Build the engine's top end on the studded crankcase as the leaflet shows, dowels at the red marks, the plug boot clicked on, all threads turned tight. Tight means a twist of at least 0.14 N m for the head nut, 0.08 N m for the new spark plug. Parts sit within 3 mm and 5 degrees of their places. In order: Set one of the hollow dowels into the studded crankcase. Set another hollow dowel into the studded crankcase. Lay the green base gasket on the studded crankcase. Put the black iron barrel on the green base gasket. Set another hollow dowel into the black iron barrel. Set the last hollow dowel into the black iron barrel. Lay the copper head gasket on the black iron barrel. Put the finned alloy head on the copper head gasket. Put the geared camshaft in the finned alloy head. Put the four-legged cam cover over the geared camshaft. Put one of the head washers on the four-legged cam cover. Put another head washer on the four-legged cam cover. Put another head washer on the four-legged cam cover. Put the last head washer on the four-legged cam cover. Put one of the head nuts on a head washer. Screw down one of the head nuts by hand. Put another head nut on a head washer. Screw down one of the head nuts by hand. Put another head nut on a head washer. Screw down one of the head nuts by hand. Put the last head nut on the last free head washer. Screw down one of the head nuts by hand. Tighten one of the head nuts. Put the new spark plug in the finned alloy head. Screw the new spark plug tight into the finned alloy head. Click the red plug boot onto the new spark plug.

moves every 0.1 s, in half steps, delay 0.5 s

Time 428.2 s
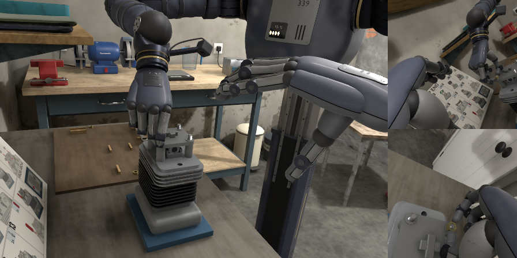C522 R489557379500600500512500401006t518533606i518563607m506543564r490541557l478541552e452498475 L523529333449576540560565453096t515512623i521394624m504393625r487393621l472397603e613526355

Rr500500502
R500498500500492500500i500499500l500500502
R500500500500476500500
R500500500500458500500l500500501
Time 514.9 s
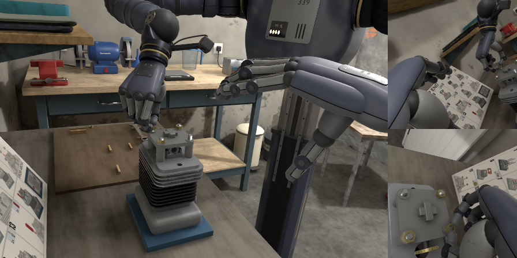C522 R483556392500600500470500405003t517534606i519557608m506545563r490543556l478542551e449495486 L524529334449576540560565453096t515512623i521394624m504393625r487393621l472397603e613525355

R499502502502572501500e531514443
R499502502502556501500e523496453
R497502501502538501500t501504499i500496498e515484467
R497500501502520501500t500501499i500498499
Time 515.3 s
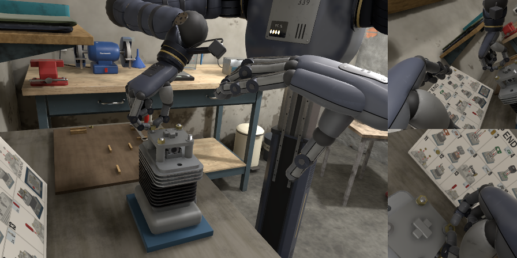C522 R483556393500600499420500440003t517534606i519557608m506545563r490543556l478542551e453500474 L524529334449576540560565453096t515512623i521394624m504393625r487393621l472397603e613525355

Rt500499500i500501500
Rt500498500i500502500
Rt500496500i500504500
R498502499t500496501
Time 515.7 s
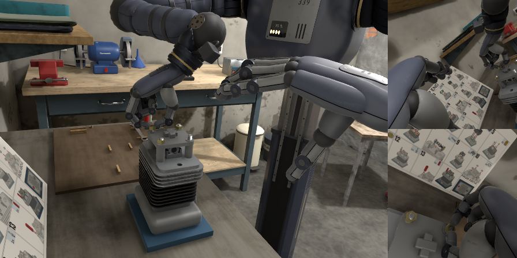C522 R484556393500600500402500480003t517534606i519557607m506545563r490543556l478542551e459502462 L524529333449576540560565453096t515512623i521394624m504393625r487393621l472397603e613525355

Rt500498500
Rt500499500i500501500
Rt500500499
hold
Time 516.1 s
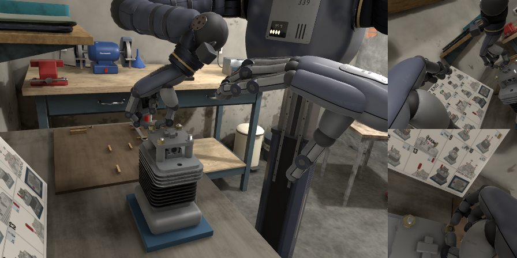C522 R483556393500600500401500488005t517532607i519558607m506545563r490543556l478542551e460501460 L524529334449576540560565453096t515512623i521394624m504393625r487393621l472397603e613525355

Rt500502500i499502500m500499505r500499502l501498502
Rm500498507r500498506l500499503
Rm500498507r500498506l500498506
R500500500498496499500m500500505r500500504
R500500500498484499500m500500503r500500502l501499504e491476508
R500500500500468500500r500500502e481460519
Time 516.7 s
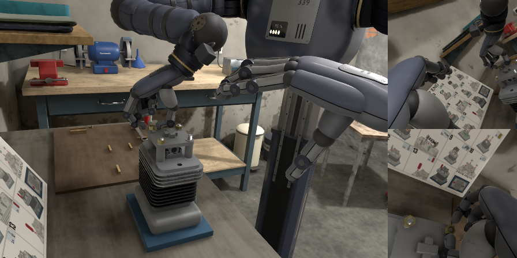C522 R483556393500600500401500488010t517529606i518561608m506545563r490543557l478542551e460501460 L524529333449576540560565453096t515512623i521394624m504393625r487393621l472397603e613525355

R497498501500442500500
R499498502500418500500
R499500502500402500500
R498500499500396500500m500500501
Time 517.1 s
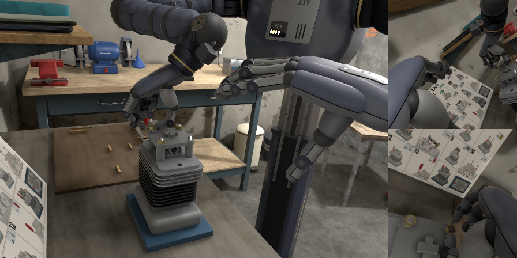C522 R484556393500600500401500485008t517530607i518563608m506544571r490541563l478539557e459501460 L524529333449576540560565453096t515512623i521394624m504393625r487393621l472397603e613525355

R498500499499396497500m500500502r500499501
R501500498499400497500l500500501
R501498498498410499500r500500501e488470544
R499498496498424499500
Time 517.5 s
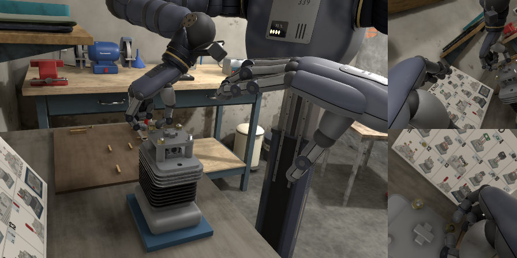C522 R484556393500600500420500440008t517531607i518563608m506543572r490541564l479539559e454494468 L524529333449576540560565453096t515512623i521394624m504393625r487393621l472397603e613525355

R499498496499432497500
R499498497501434498500
R499498497498434499500
R501500496498434499500t500502500i500498500
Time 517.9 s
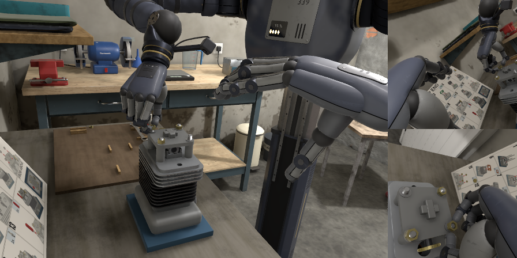C522 R483556393500600501483501402008t517531607i518563608m507543574r490540565l479539559e449491485 L523529334449576540560565453096t515512623i521394624m504393625r487393621l472397603e613525355

R503500497498442499500t500505500i500495500
R503500497498456499500
R502500501500486500500t500500499i500499500
R499500502500518500500t501501498i501498498m500500499r500500499l500500499
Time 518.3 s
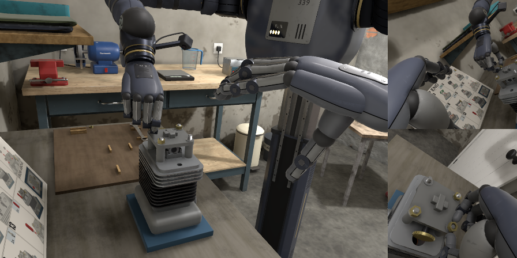C522 R483556392500600501534501406008t517531607i518564608m507543574r490540566l479539559e448486487 L524529333449576540560565453096t515512623i521394624m504393625r487393621l472397603e613525355

R499500504502544501500t501505497i501495497m500500497r500500497l500500497
R499500504502560501500t501507496i501493496l501500497
R499500504500564500500t501506497m500500497r500500497e498486514 Le498500499
R501498504498566499500t501506498i502492497m500500497r500500497l501501498
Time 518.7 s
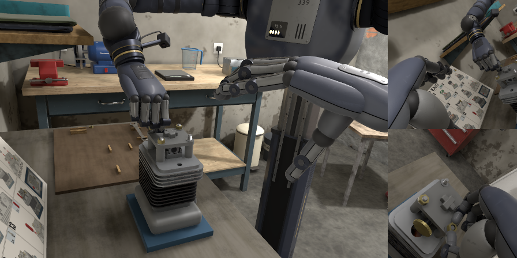C522 R484556391500600499566500424003t517534607i518560608m507543574r490540566l479539559e449491484 L523529333449576540560565453096t515512623i521394624m504393625r487393621l472397603e613525355

R501498503500568500500m500500497l500500498
R501498503500568500500i502492496m500500497r500500497l500500498
R501500503499580502500t501507497i501491495m500500497r500500497l500500498
R501500503499594502500m500500497l500501498
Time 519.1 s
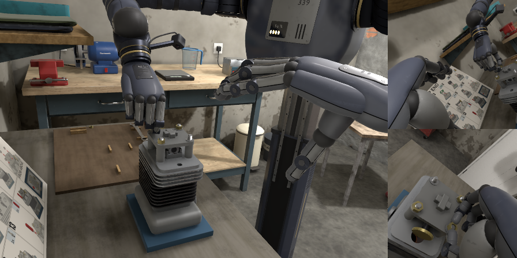C522 R484556392500600501536501407001t518535605i518560607m507543571r490540563l479539557e448487486 L524529333449576540560565453096t515512623i521394624m504393625r487393621l472397603e613525355

R502498501499604502500i501492496m500500497r500501498l500501498
R502498501499608502500e528522417
R502498501499604502500
R500500500501596503500t501506497i501493496m500501499r499501499l500501499
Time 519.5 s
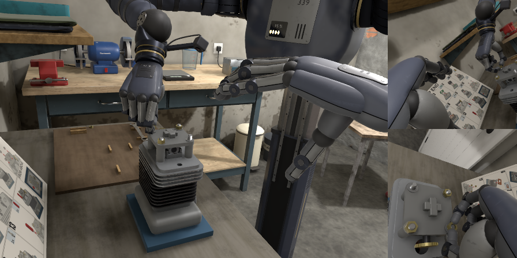C522 R484556392501600501493501400000t518536605i519559608m507543568r490540560l479539555e448489486 L523529333449576540560565453096t515512623i521394624m504393625r487393621l472397603e613525355

R500500500502578501500t500503499i500497498e534520437
R498498499502554501500t501500500i500501500m500500501r500499500l500500501e524500455
R498498499502520501500t501499500i500502500m500499501r501499501l500499501e509478478
R498500499501484503500t501497501i500503500
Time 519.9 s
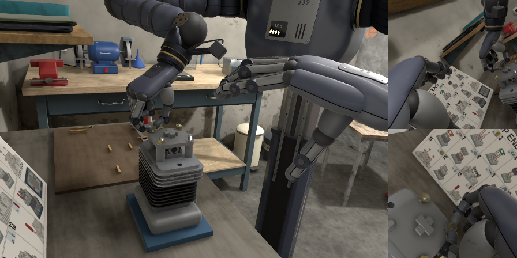C522 R484556393501600499421500439000t518536606i519559608m507543564r491541557l479540552e452495474 L523529334449576540560565453096t515512623i521394624m504393625r487393621l472397603e613525355

R498500499500450500500t500497500i499503500e480476531
R497500501500424500500i500502500
R497500501500406500500i500502500m500500502r500500502l501500501
R499500502500394500500i499501500m500500506r499500504l501499504
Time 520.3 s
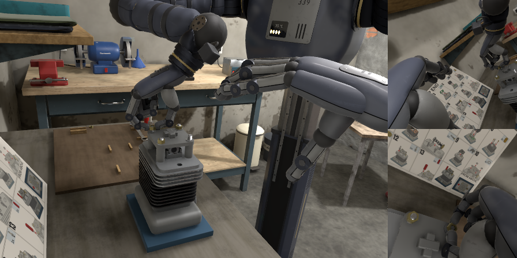C522 R484556393501600500401500484002t517534606i519559608m507544564r490541557l478541552e459498461 L524529333449576540560565453096t515512623i521394624m504393625r487393621l472397603e613525355

R499498502500394500500m500500506r499499504l500499503
R498498499500398500500m500500506r500498503
R499500497499408497500m500500504r500499503l500500502e486474552
R499500497499422497500
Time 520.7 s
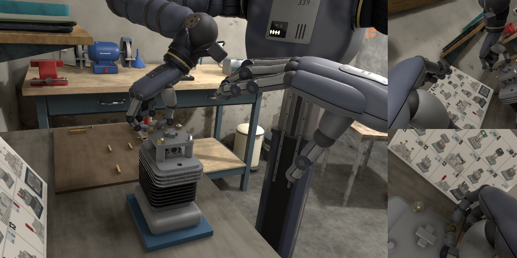C522 R484556393500600500417500445007t518531606i519562608m507543564r491541558l478540552e455493466 L524529333449576540560565453096t515512623i521394624m504393625r487393621l472397603e613525355

R501498498498432499500m500501502
R501498498498436499500r500501501l500500502
R499498497498436499500r500501501
R499498497498436499500r500501501e501528496
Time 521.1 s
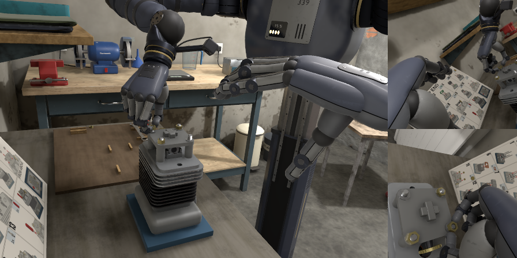C522 R484556393499600501479501402007t518531606i518563608m507543572r490539562l478539556e449490483 L524529334449576540560565453096t515512623i521394624m504393625r487393621l472397603e613525355

R501500498501440498500t500504500i500496500r500500501l501500501e504552489
R503502499501448498500t500502500i500498499
R503500499500460500500t501504499i501496498m500500498r500500499l500500499
R500498500500492500500t500507497i501493496m500500497r500500497l500500497
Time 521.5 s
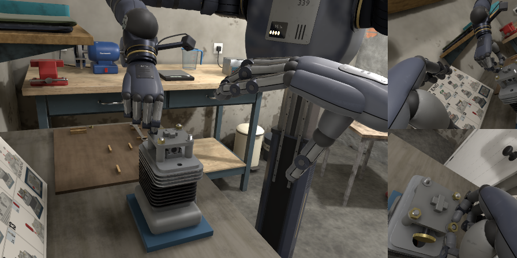C522 R484556392500600500529500404007t518531606i518563608m507544574r490540565l478539558e448485487 L524529333449576540560565453096t515512623i521394624m504393625r487393621l472397603e613526355

R499500502500524500500t501508497i501493497m500500497
R499500504499548502500m500500497r500500497l501501497
R499500504500562500500t501507497i501493497m500500497r500500497
R501502504500566500500m500500497l501501498e497488516
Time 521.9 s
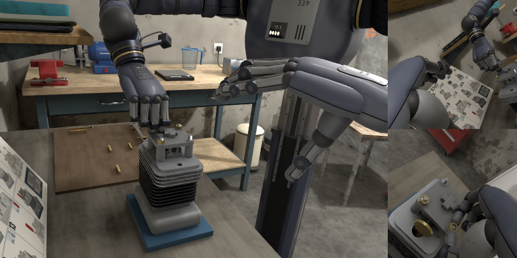C522 R484556392500600500565500424004t518533606i518561607m507544574r490540566l479539559e449493485 L523529334449576540560565453096t515512623i521394624m504393625r487393621l472397603e613526355

R501502504500568500500m500500497r500500497l500500498
R501502504500568500500m500500497l500500498
R501502503500570500500m500500497r500501497l500500498
R501502503500582500500
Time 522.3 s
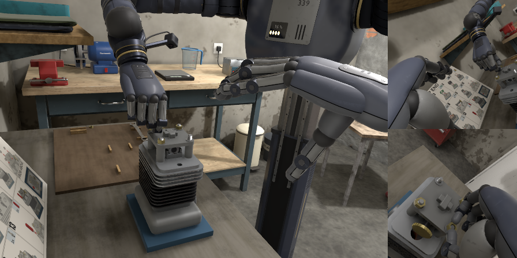C522 R484556392500600500548500412001t518536606i518560607m507544570r490540562l479540556e449491486 L524529334449576540560565453096t515512623i521394624m504393625r487393621l472397603e613526355

R501502503500596500500m500500497l500501498
R501502503502604501500m500501498r499501499e523526427
R502502501501608503500
R502502501501604503500e536520411
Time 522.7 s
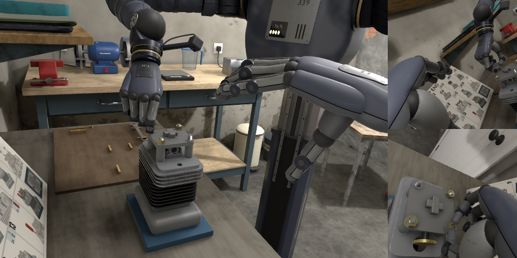C522 R483556392500600500499500400001t518536606i518560607m507544566r491540559l479540553e448490488 L524529333449576540560565453096t515512623i521394624m504393625r487393621l472397603e613525355

R500502500500598500500t500505497i501494497r500501499
R500502500502578501500t500502499i500497499e534516437
R500500500502552501500t501500500i500501500r500499500e525494453
R498500499501528503500t501499500i500502500r500499501
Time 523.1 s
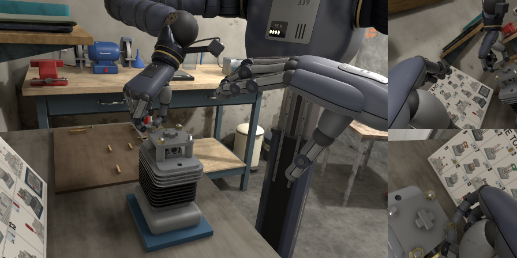C522 R484556393501600500434501425001t518536606i518560607m507545563r490541557l479541551e451496479 L524529334449576540560565453096t515512623i521394624m504393625r487393621l472397603e613525355

Rt501497501i500504500
R498500499500502500500t500498500
Rt500498500
R500502500
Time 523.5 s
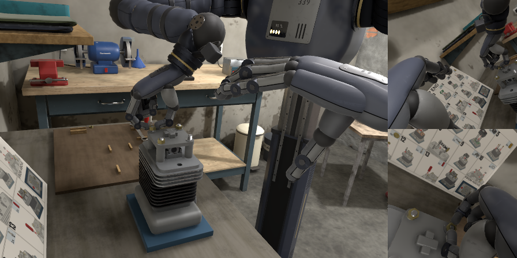C522 R484556393501600500402501480002t518535606i518559607m507545563r490542556l478541551e458500463 L524529333449576540560565453096t515512623i521394624m504393625r487393621l472397603e613525355

hold
hold
R500500500500484500500t500501500i499499500e494486506
R500500500500464500500
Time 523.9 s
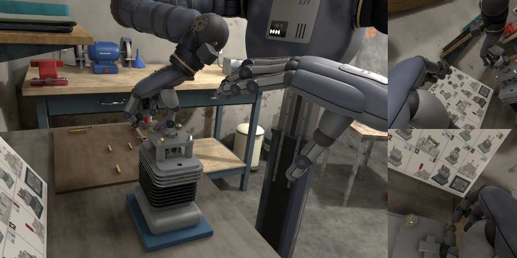C522 R484556393500600499401500488007t518532606i518563607m507545563r490541557l478541551e460499459 L524529334449576540560565453096t515512623i521394624m504393625r487393621l472397603e613525355

R499498502500438500500t499500500m500499504r500500503l500500502
R497498501500414500500t500499500l500500503
R497500501500398500500t500499500i500501500m500500506r500499504l500499502e461474584
R499500502501392498500m500500506r500498503l501498503
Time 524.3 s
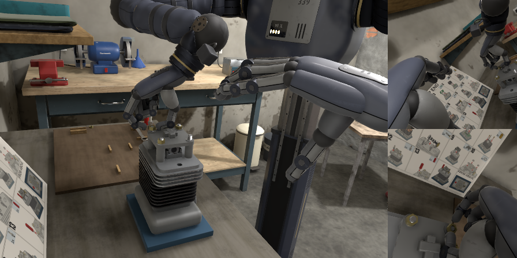C522 R484556393500600500401500486008t518531606i518563607m507545563r490541557l478541551e460499459 L524529333449576540560565453096t515512623i521394624m504393625r487393621l472397603e613525355

R500498500501394498500m499500505r500498503l501498503
R499500497498400499500m499499504r500500502l500499502e484468558
R499500497498414499500m500500502r500500502l500500502
R499498497499428497500m500500502l500500502e496466520 Le501498498
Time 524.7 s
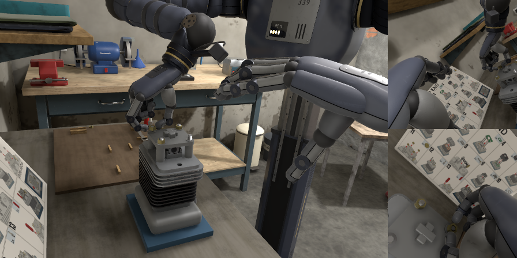C522 R484556393500600500416500446007t518532606i518562607m507544566r490541559l478541553e454495468 L524529333449576540560565453096t515512623i521394624m504393625r487393621l472397603e613525355

R498500499499436497500r500500502
R499498497499440497500l500500502
R499498497498440499500r500501501
R501498496498438499500r500501501e501540496
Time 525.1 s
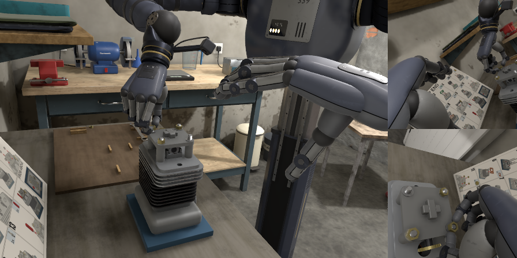C522 R484556393499600501486501401007t518531606i518564607m506543573r490539563l479539556e449489484 L523529334449576540560565453096t515512623i521394624m504393625r487393621l472397603e613525355

R503500497500438500500t500502500i500498500e504568493
R502502501500444500500t499505500i500496500
R500500500500456500500i500496500
R500500500500486500500t500499500i500499500
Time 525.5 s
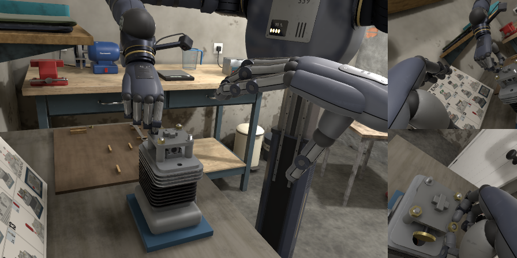C522 R484556392500600501533501406007t518531606i518564607m506543574r490539565l478539559e448484486 L524529333449576540560565453096t515512623i521394624m504393625r487393621l472397603e613525355

R502500501500518500500t501501499i501498499m500500499r500500499l501500499
R499500502500544500500t501504498i501496498m500500497r500500497l501500497e492470518
R499500504500558500500
R499498504500562500500t500503499i500497499m500500497r500500497
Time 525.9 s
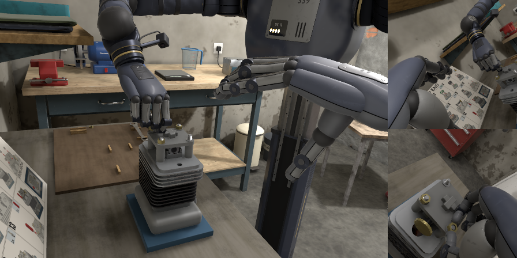C522 R484556392500600500570500428003t517534606i518561608m506543574r490540566l478539559e449494484 L523529333449576540560565453096t515512623i521394624m504393625r487393621l472397603e613525355

R499500502500562500500i500496498m500500497r500500497l500500498e498466506
R501500504500562500500t501504499i501495498m500500497l500500498
R501500504500562500500t501505498i501494497m500500497r500500497l500501498
R501500503500566500500m500500497r500500497l501501498
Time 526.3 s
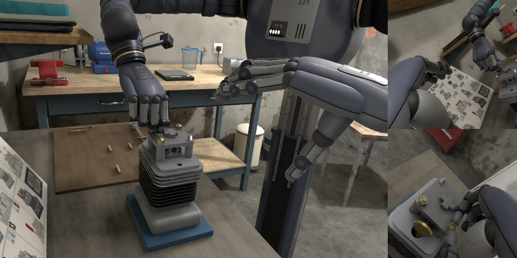C522 R484556392500600500556500417002t518535606i519560607m506544572r490540564l479539557e449492485 L523529334449576540560565453096t515512623i521394624m504393625r487393621l472397603e613525355

R501500503500578500500t501505497i501492496m500500497l500501498
R501500503500590500500t501506497m500500497r500501498l500501498e512524456
R502500501500600500500i502492496m500500497
R502500501500608500500m500501498l500501499e528520417
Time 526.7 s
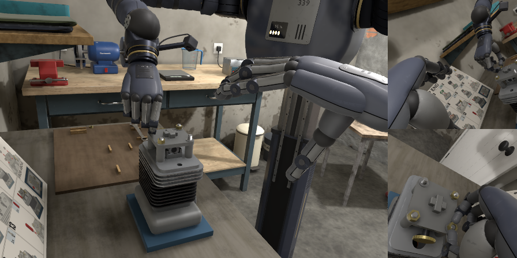C522 R484556392500600500513500401001t517536606i518560608m506544568r490540561l479539555e448486487 L524529333449576540560565453096t515512623i521394624m504393625r487393621l472397603e613525355

R502498501501608503500t500507497r499501499l500501499
R501498498501602503500
R501498498502582501500t500503499i500497499e535522435
R500500500502556501500t501500500i500501500m500499500r501499501l500499501e528502452
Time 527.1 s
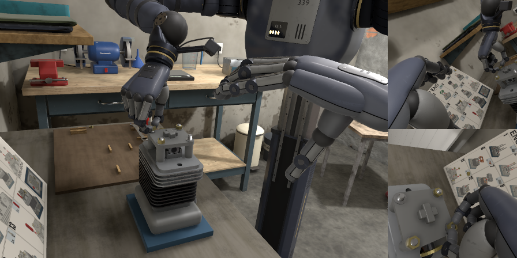C522 R484556393501600500454500411000t518536605i518559607m506544565r491540558l479541552e449490482 L523529334449576540560565453096t515512623i521394624m504393625r487393621l472397603e613525355

R498500499502520501500t501498500i499502500e512480476
R497500501502486501500t501497499i499503499
R497500501503450499500i500503500e479478533
R499500502503422499500t501499500i500502500
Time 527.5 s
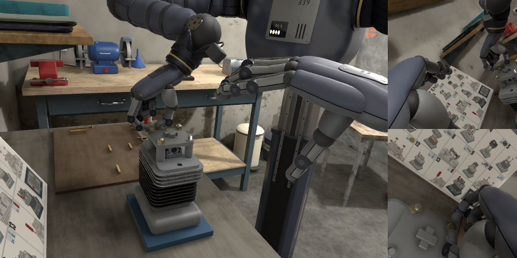C522 R484556393500600499405500468001t517535606i519559608m506545563r490541557l478542551e456495465 L524529333449576540560565453096t515512623i521394624m504393625r487393621l472397603e613525355

R499500502500406500500m500500503r500500501l501500501
R499500502500396500500t500499501m500500506r500499502l500500502
R497500501501394498500m500500506r499501505l500500503
R498498499501398498500m500500506r499500504l500499503
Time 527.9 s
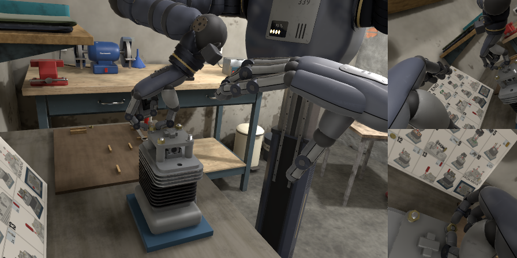C522 R484556393500600499404499473005t517533605i518561607m506544563r491540558l478541552e458493460 L524529333449576540560565453096t515512623i521394624m504393625r487393621l472397603e613525355

R500500500501408498500m500500505r500500503l500500503e488474546
R499500497498424499500m500500504r500500502l500500502
R499500497499434497500i499501500r500500502l500500502
R501500498499436497500r500500502
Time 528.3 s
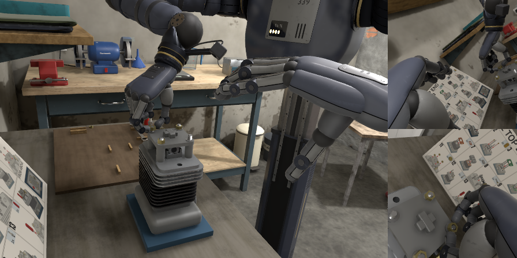C522 R484556393500600500445500417007t518531606i518563608m506543567r491540559l478541554e451490475 L524529334449576540560565453096t515512623i521394624m504393625r487393621l472397603e613525355

R499496496498438499500r500500502
R499498496498440499500l500499501e499524496
R501500498500440500500t500502500i500497500l501499502e501554496
R502500501501446498500t500505500i501495500
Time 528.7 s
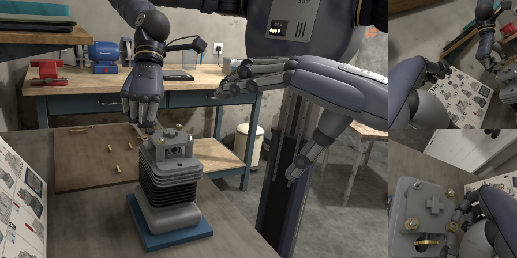C522 R484557393499600501505501400007t518531606i518563608m506543573r490540564l478541557e448485485 L524529333449576540560565453096t515512623i521394624m504393625r487393621l472397603e613525355

R503500499501458498500
R500500500500486500500t500501499i500498499l500500499
R500500500499518502500t500504498i500496498m500500498r500500498l500500498
R499500502499544502500t501507496i501494496m500500497r500500497l500500497
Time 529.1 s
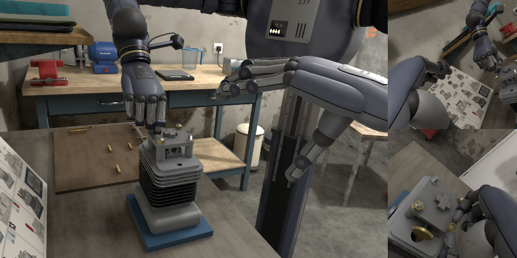C522 R484556392500600500549500413007t518531606i518564608m506543574r490540566l478540559e449485485 L524529334449576540560565453096t515512623i521394624m504393625r487393621l472397603e613525355

R499500504500558500500t501506497i501495497m500500497
R501500504500562500500t501507497i501493497m500500497r500500497l501501497e497480516 Le502500501
R501498503500564500500m500500497r500500497
R501498503500566500500m500500497r500500497l501501498
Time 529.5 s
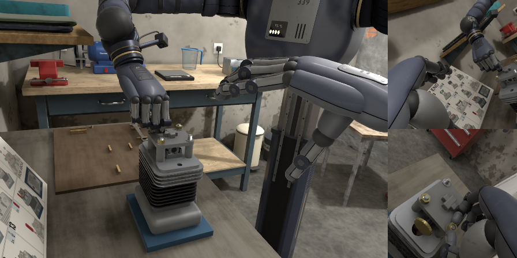C522 R484556392500600500566500424003t518534606i518560608m506543574r490540566l479539559e449492483 L523529333449576540560565453096t515512623i521394624m504393625r487393621l472397603e613525355

R501500503500566500500t501507497i502492496m500500497r500500497l500500498
R501500503500572500500m500500497l500500498
R501500503500586500500m500500497r500501497l500500498
R501500503499598502500
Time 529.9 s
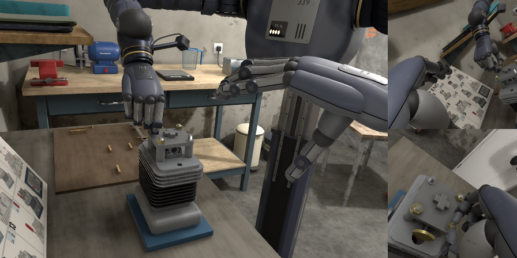C522 R484556392500600501534501406001t518536605i518560607m506543570r490540563l479540556e448488487 L524529334449576540560565453096t515512623i521394624m504393625r487393621l472397603e613525355

R502500501499606502500m500501498l500501498e524524424
R502500501500608500500r499501499
R500500500502602501500e540522412
R500500500504588501500t500505498i500495497r500501500
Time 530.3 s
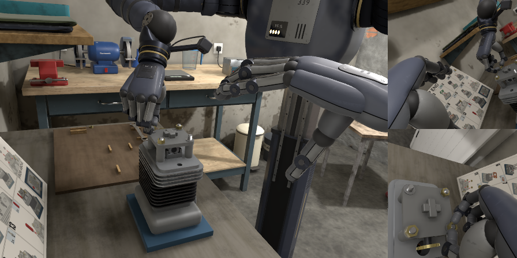C522 R484556393501600501476501403000t518536605i519559608m506543566r491540559l479540553e449490486 L524529334449576540560565453096t515512623i521394624m504393625r487393621l472397603e613525355

R500500500501566503500t500501500i500499500r501500500l500500501
R498500499502542501500t500499500i500501500e522500463
R497500501502518501500t501498500i501503500r500499500
Rt501497501i500504500
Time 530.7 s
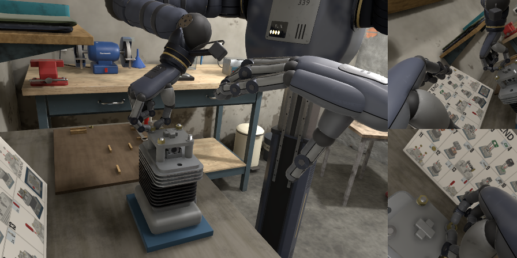C522 R484556393501600499415500447001t518536606i519559608m506544564r490541557l479541551e453496471 L524529334449576540560565453096t515512623i521394624m504393625r487393621l472397603e613525355

Rt501497500
Rt500498499
Rt500499499
hold
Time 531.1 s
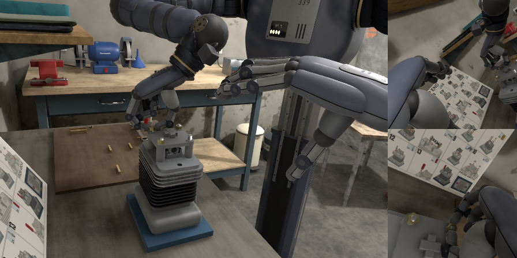C522 R484556393500600499401500487003t517534606i519560608m506544563r491541557l478541552e459498460 L524529333449576540560565453096t515512623i521394624m504393625r487393621l472397603e613525355

hold
Ri500501499m500499504r500500503l501498502
Ri499500500m500499507r500499504l500499503
R500500500500488500500t500500501i499500500m500499507l500500504
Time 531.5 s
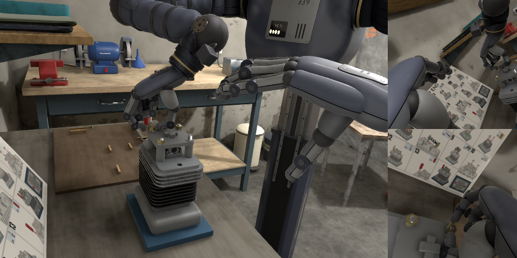C522 R484556393500600500401500487008t518531606i519563608m506544563r491541557l478541552e460498459 L523529333449576540560565453096t515512623i521394624m504393625r487393621l472397603e613525355

R500500500500470500500m500500506r499500505l500499503
R500498500500444500500m500500504l500500502
R499498502501418498500r500501503l500500502e466472561
R497500501501400498500r500500502l500500502
R497500501498392499500r500500502e463474591
R500500500498392499500
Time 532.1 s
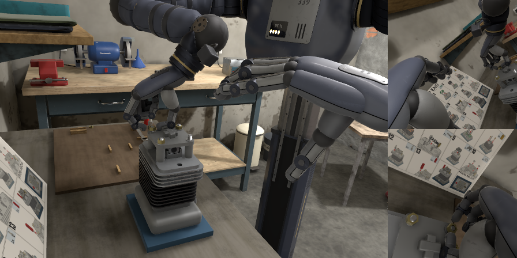C522 R484556393500600500401500484008t518531606i518564608m506543570r491540561l478540555e459498460 L524529333449576540560565453096t515512623i521394624m504393625r487393621l472397603e613525355

R500498500499394497500l501500501e482470565
R499500497499406497500e489460541 Le502500501
R499498497498424499500
R499498497498436499500l500499500
